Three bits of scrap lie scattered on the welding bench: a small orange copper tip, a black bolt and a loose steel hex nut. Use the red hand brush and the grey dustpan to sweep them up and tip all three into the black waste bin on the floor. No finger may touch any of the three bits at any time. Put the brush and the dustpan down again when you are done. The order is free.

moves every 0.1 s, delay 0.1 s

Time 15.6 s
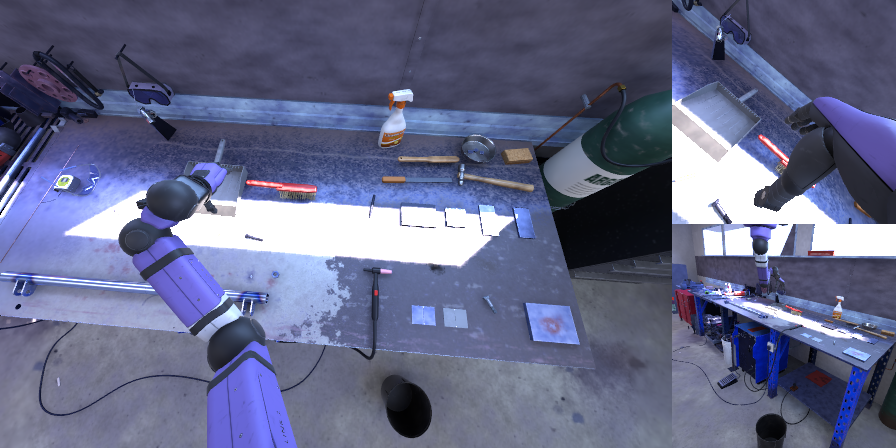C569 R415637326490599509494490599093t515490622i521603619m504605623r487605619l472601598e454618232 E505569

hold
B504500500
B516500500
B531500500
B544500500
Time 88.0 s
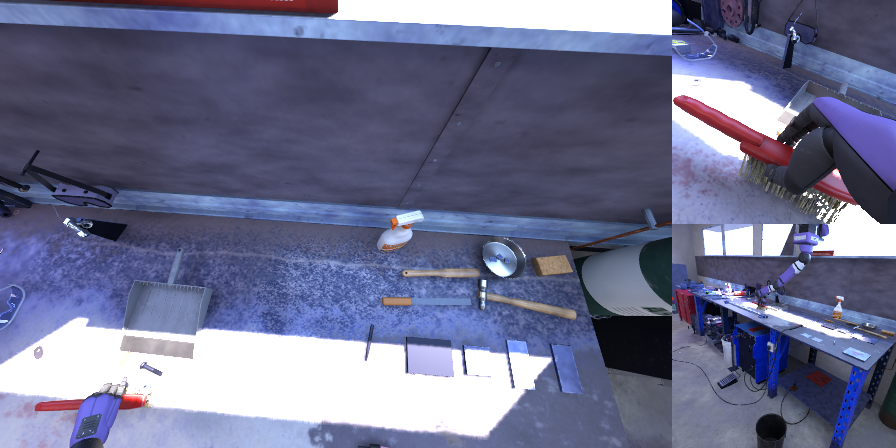C569 R338690190456589507490487599030t516519622i519565623m504564622r488562619l472593603e433617161 E505569

R500499526500502500500
R500499526500502500500
R501500527500502500500i497478493
R500499527500502500500
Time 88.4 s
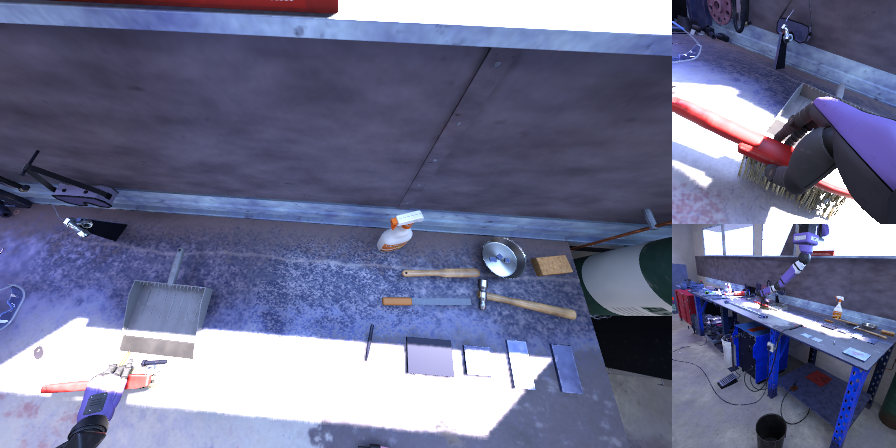C569 R338690201456590509494487599030t516519622i524564623m506564622r488564619l472593603e433619167 E505569

R501499526501502499500
R501498523504502499500
R501496521507502500500
R502497520508501500500t502543481i497477492
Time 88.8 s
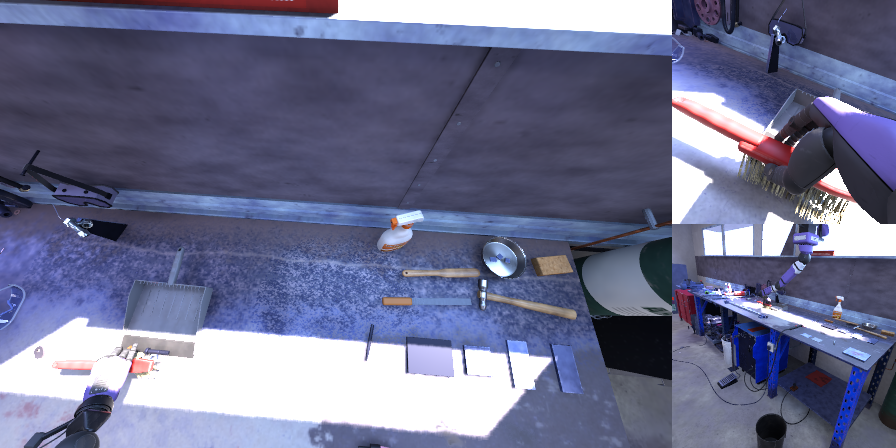C569 R338689212457589513497484599030t517519622i523565623m505564622r487563619l472593603e432619171 E505569

R503498520508501500500
R503497519504501500500
R502497516499501500500
R502499515494501501500
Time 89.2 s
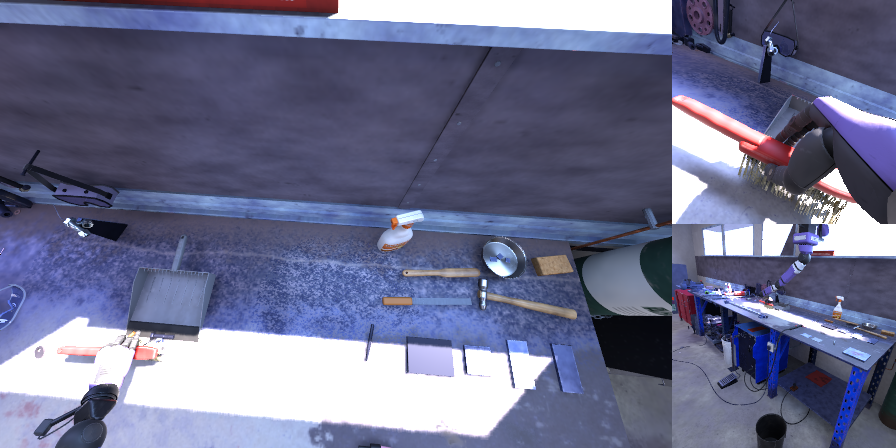C569 R339688220458588521498477597030t517519622i521565623m505564622r487563619l472593603e430617173 E505569

R501498513492501501500
R502499513491500501500
R502499515491500501500
R503499520494501500500
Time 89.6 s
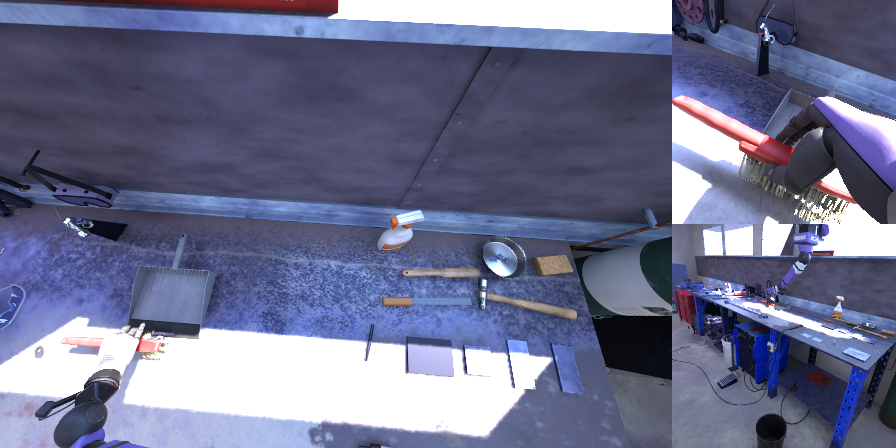C569 R340688226457590510500488599030t517519622i521565623m505564622r487563619l472593603e435622178 E505569

R503500523497501500500
R502500522501501500500
R504501519503501500500
R503501516504501500500
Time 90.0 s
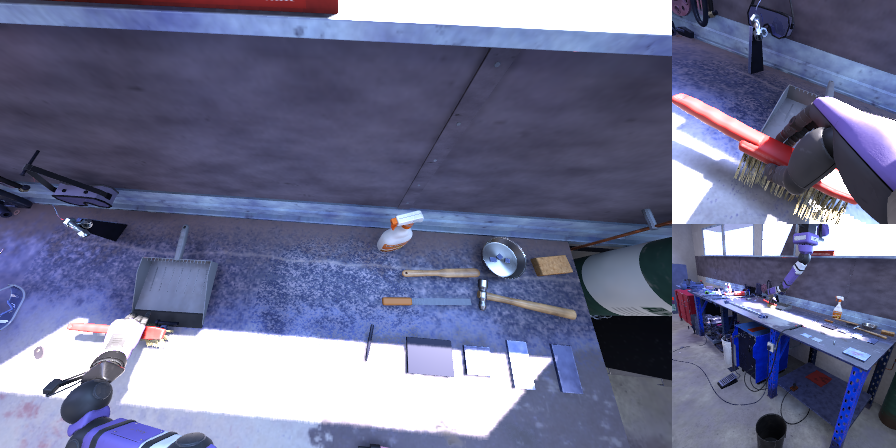C569 R341688235457590509502491600030t517520622i521565623m505564622r487563619l472593603e436623184 E505569

R504501517504501500500
R503500516503501500500
R503500515501501500500
R503498514500501500500t501543481i499476492r501496499
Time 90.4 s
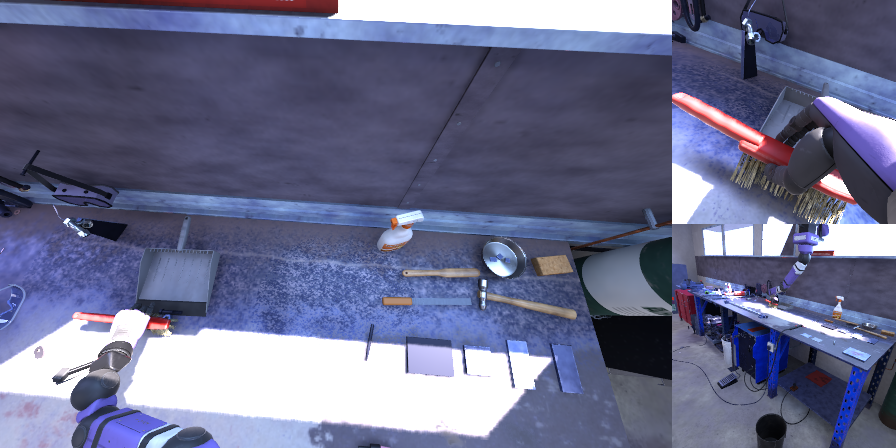C569 R343688242457589513504487599030t517520622i521565623m505564622r487563619l472593603e436623186 E505569

R503495513500501500500
R502484508
R501472502
R503466492500498500500
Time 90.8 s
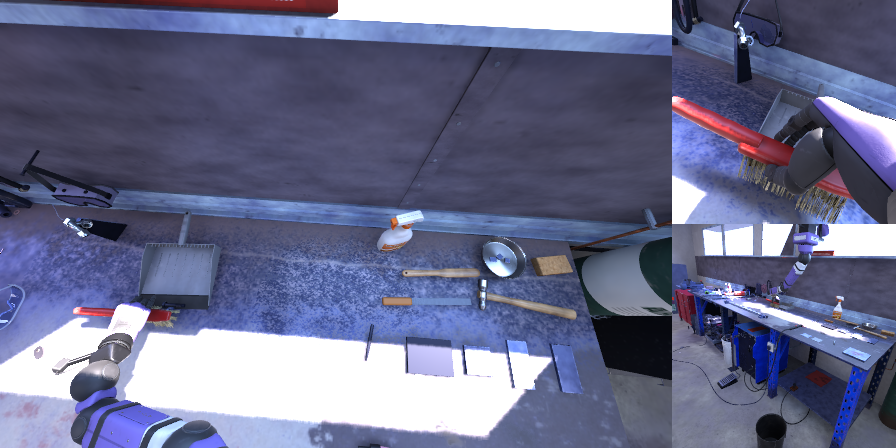C569 R344684246457589514505487599030t515519622i524564623m506564622r488564620l472593603e437623188 E505569

R509468482500497500500
R518479471500495500500t504543481i496477492r500493498
R521490462500493500500
R524497461500493500500
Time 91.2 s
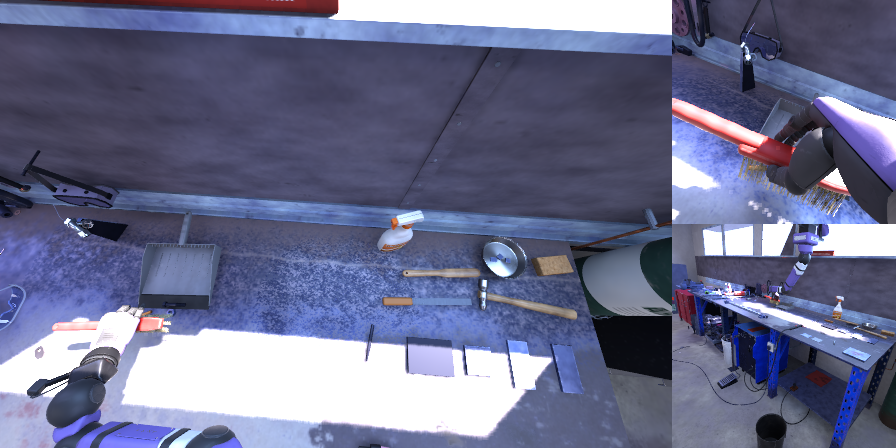C569 R349672237456589511499487599030t514520622i522565623m505565622r488565620l472593603e444629184 E505569

R520497465500493500500
R514497474500495500500
R509498482500496500500t506543481r501493498
R504499491
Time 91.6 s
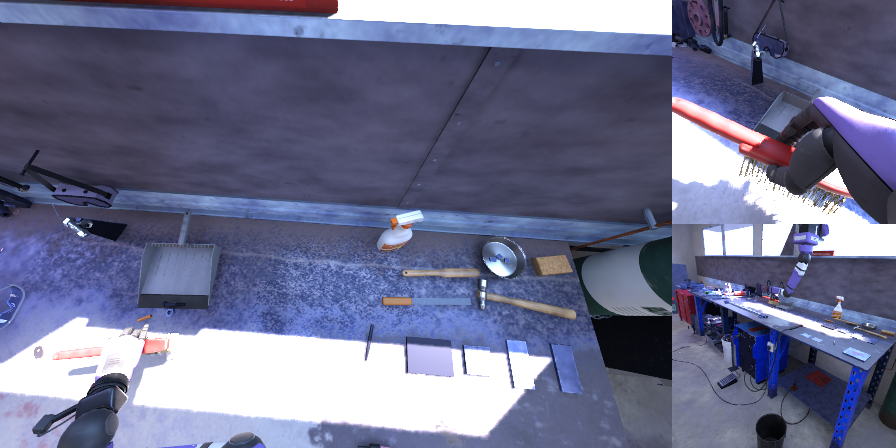C569 R357671223455589507491487599030t514520622i521565623m505565622r487564620l472593603e456635179 E505569

hold
hold
hold
hold
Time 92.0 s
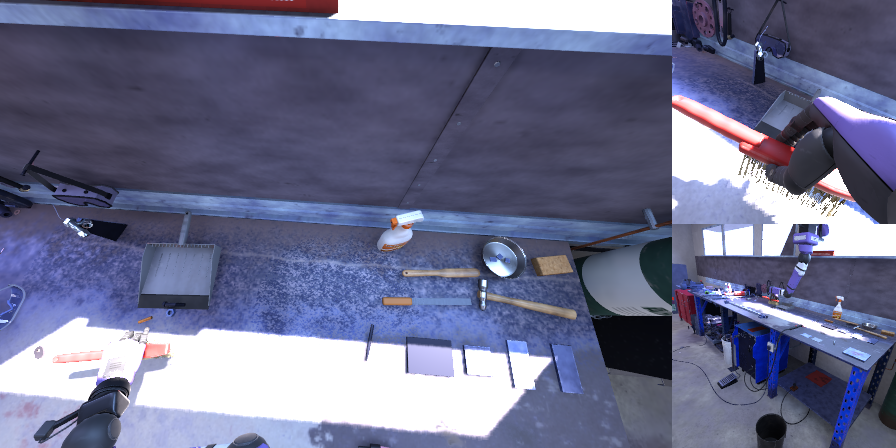C569 R358672222455589507489487599030t515520622i521565623m505564622r488563620l472593603e457636178 E505569

hold
R494503503500502500500
R487509506500504499500
R477515509500506499500
R473520512500507500500
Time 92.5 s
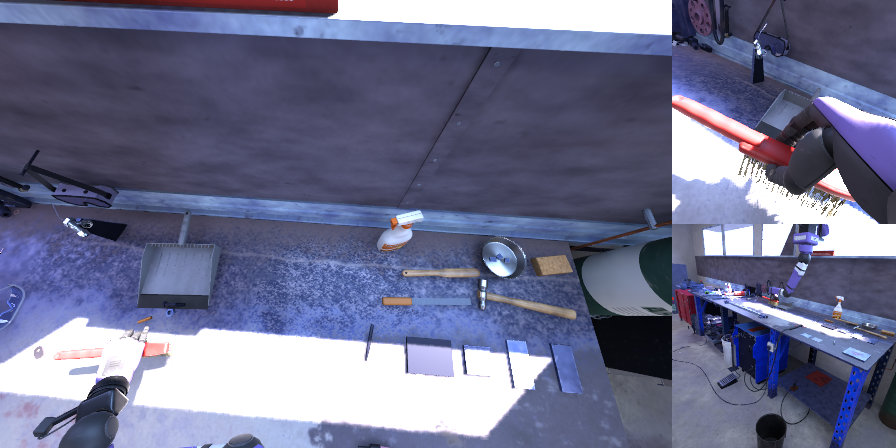C569 R355674223456589508492487599030t515520622i521565623m505564622r488563620l472593603e454634179 E505569

R476523511500506500500
R483525508500504500500
R492525506500502500500
R498522508
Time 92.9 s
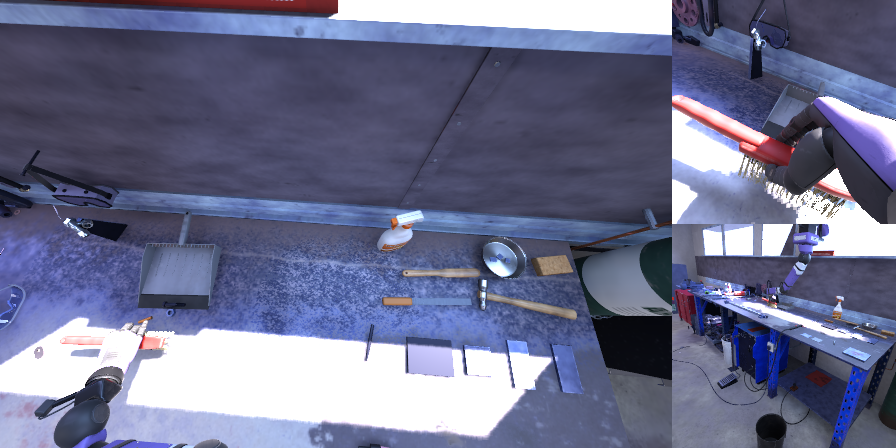C569 R345684228457590511500487599030t516520622i521565623m505564622r488563620l472593603e441627179 E505569

R501513516
R500504524
R500499529
R501499528
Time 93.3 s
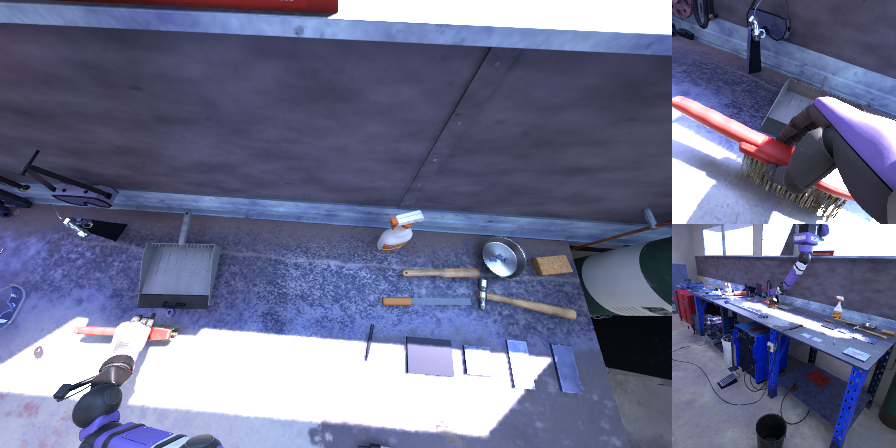C569 R344690234457590512501487599030t516520622i521565623m505564622r488563620l472593603e439625183 E505569

R501499528
R500499527501500500500
R500498525504500500500
R500498521507500500500
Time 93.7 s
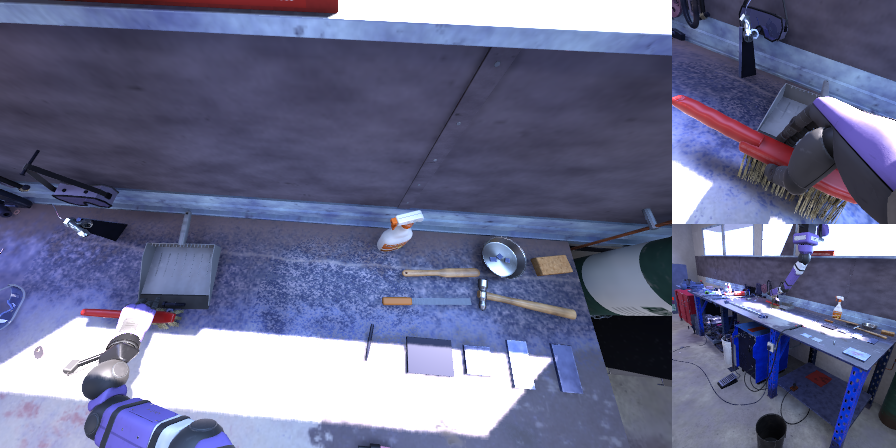C569 R345690246457590512501487599030t517520622i520565623m505564622r488562619l472593603e439625189 E505569

R501498520509500500500
R501497520508500500500t501543480m499488495r500497499
R501496519503500500500
R501497518498500500500
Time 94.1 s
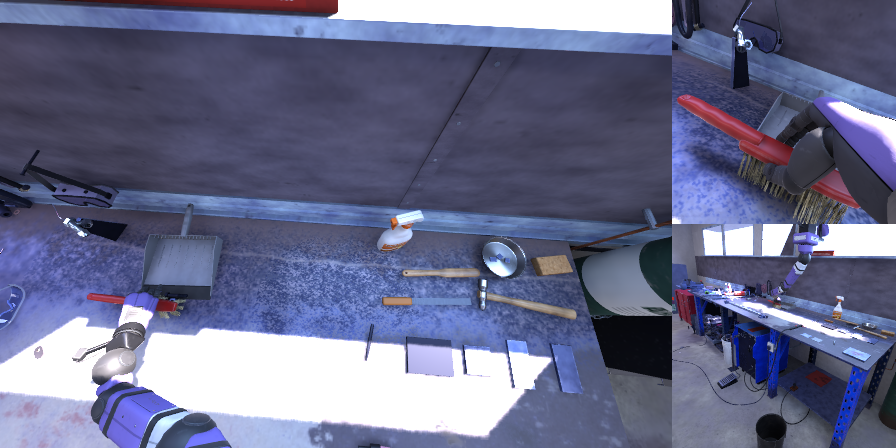C569 R345689255457588522501476597030t518519622i520565623m505563622r488561619l472593603e436622191 E505569

R501498515494500501500t500543481m501489496
R501498513491500501500
R501499515490500500500
R502499519492500500500
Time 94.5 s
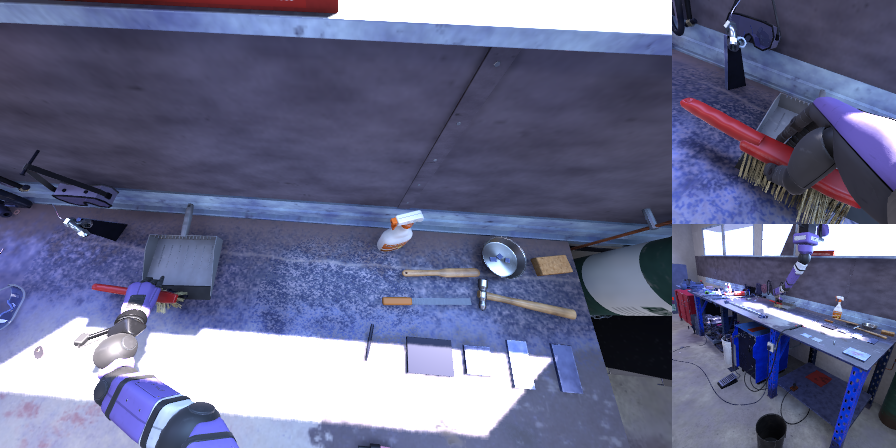C569 R345688261457589515501484599030t518520622i520565623m504563622r488561619l472593603e437623196 E505569

R502499522495500500500
R503501523t499543481i500475492m501489495
R502501521502499500500
R502502517505499500500
